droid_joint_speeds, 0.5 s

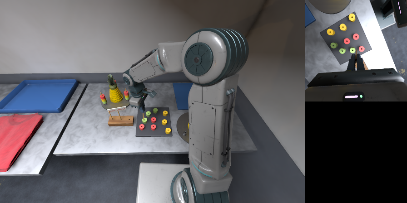R joints -8 23 32 112 -19 57 -20, 422 225 172, -4 -13 -99, -94 34 0, 5. Torso joints 506. Base. Camera 2 153 715, 67 3 -75, 4 -100 0

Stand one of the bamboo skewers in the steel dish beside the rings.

[0.46, -0.40, -0.07, 0.45, 0.17, -0.18, -0.58, 1.00, 0.000, 0.000, 0.000, 0.000]
